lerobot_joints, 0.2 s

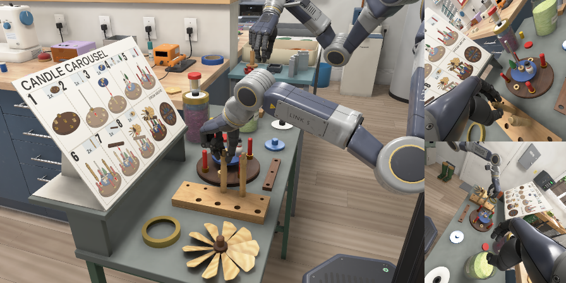R joints 50 46 -38 96 74 -107 -49, 453 -230 1083, 3 6 -100, 33 94 6, 33, tips 14 23 124, 24 71 125, 7 71 125, -10 40 66, -22 39 59. L joints 60 39 -74 94 48 -67 -16, 509 192 939, 0 0 -100, -82 58 0, 12, tips 15 -29 125, 24 -56 126, 6 -56 125, -10 -41 66, -21 -39 59. Torso joints 680. Base. Camera 350 927 1380, 22 -85 -47, -97 -23 -2
{"right_j1.pos": 50.1, "right_j2.pos": 45.7, "right_j3.pos": -37.8, "right_j4.pos": 96.3, "right_j5.pos": 73.9, "right_j6.pos": -107.3, "right_j7.pos": -49.0, "right_grip.pos": 34, "right_thumb_x.pos": 14.4, "right_thumb_y.pos": 22.7, "right_thumb_z.pos": 124.1, "right_index_x.pos": 23.8, "right_index_y.pos": 70.7, "right_index_z.pos": 125.3, "right_middle_x.pos": 6.6, "right_middle_y.pos": 70.9, "right_middle_z.pos": 125.2, "right_ring_x.pos": -10.1, "right_ring_y.pos": 40.2, "right_ring_z.pos": 65.8, "right_little_x.pos": -21.6, "right_little_y.pos": 39.1, "right_little_z.pos": 59.2, "left_j1.pos": 60.3, "left_j2.pos": 38.9, "left_j3.pos": -74.1, "left_j4.pos": 94.0, "left_j5.pos": 48.5, "left_j6.pos": -67.2, "left_j7.pos": -16.5, "left_grip.pos": 12, "left_thumb_x.pos": 15.0, "left_thumb_y.pos": -29.5, "left_thumb_z.pos": 124.7, "left_index_x.pos": 23.9, "left_index_y.pos": -56.2, "left_index_z.pos": 125.6, "left_middle_x.pos": 6.1, "left_middle_y.pos": -56.2, "left_middle_z.pos": 125.3, "left_ring_x.pos": -9.9, "left_ring_y.pos": -40.5, "left_ring_z.pos": 65.9, "left_little_x.pos": -21.1, "left_little_y.pos": -39.4, "left_little_z.pos": 59.4, "t1.pos": 680.1, "forward.pos": 0.0, "left.pos": 0.0, "turn_left.pos": 0.0}

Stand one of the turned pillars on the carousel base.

{"right_j1.pos": 50.1, "right_j2.pos": 45.7, "right_j3.pos": -37.8, "right_j4.pos": 96.3, "right_j5.pos": 73.9, "right_j6.pos": -107.3, "right_j7.pos": -49.0, "right_grip.pos": 34, "right_thumb_x.pos": 14.6, "right_thumb_y.pos": 22.2, "right_thumb_z.pos": 124.2, "right_index_x.pos": 23.8, "right_index_y.pos": 70.4, "right_index_z.pos": 125.3, "right_middle_x.pos": 6.6, "right_middle_y.pos": 70.9, "right_middle_z.pos": 125.1, "right_ring_x.pos": -10.2, "right_ring_y.pos": 40.2, "right_ring_z.pos": 65.9, "right_little_x.pos": -20.9, "right_little_y.pos": 39.4, "right_little_z.pos": 58.9, "left_j1.pos": 60.3, "left_j2.pos": 39.0, "left_j3.pos": -74.1, "left_j4.pos": 94.1, "left_j5.pos": 48.5, "left_j6.pos": -67.3, "left_j7.pos": -16.4, "left_grip.pos": 0, "left_thumb_x.pos": 16.0, "left_thumb_y.pos": -42.1, "left_thumb_z.pos": 121.2, "left_index_x.pos": 23.0, "left_index_y.pos": -53.1, "left_index_z.pos": 124.2, "left_middle_x.pos": 6.1, "left_middle_y.pos": -51.1, "left_middle_z.pos": 123.8, "left_ring_x.pos": -9.9, "left_ring_y.pos": -40.5, "left_ring_z.pos": 63.0, "left_little_x.pos": -21.1, "left_little_y.pos": -39.4, "left_little_z.pos": 56.4, "t1.pos": 680.1, "forward.pos": 0.1, "left.pos": -0.1, "turn_left.pos": 0.0}
